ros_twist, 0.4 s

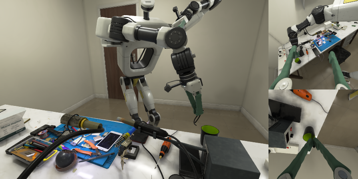R 749 -119 160, 15 33 -93, -94 35 -2, 1. L 417 -9 518, 33 -80 -50, -92 -16 -36, 124. Camera 1110 -611 441, -86 42 -30, 45 89 -3

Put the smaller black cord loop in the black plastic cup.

right_twist: {linear: {x: 0.091, y: 0.077, z: -0.020}, angular: {x: 0.13, y: 0.03, z: -0.15}}
right_gripper: {position: 0.000}
left_twist: {linear: {x: 0.000, y: 0.000, z: 0.000}, angular: {x: 0.00, y: 0.00, z: 0.00}}
left_gripper: {position: 0.124}
